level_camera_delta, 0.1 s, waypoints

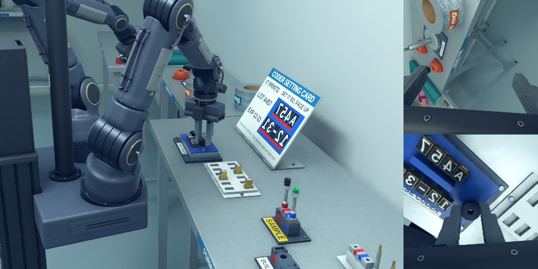R 28 543 1376, 0 100 0, 87 0 -50, 24. L -197 394 1793, 34 71 62, -62 66 -42, 110. Base. Camera 602, 1 36 93, 100 -4 0

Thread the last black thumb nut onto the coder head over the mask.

R502507499500501500490 L500500499499500499500 B500500500
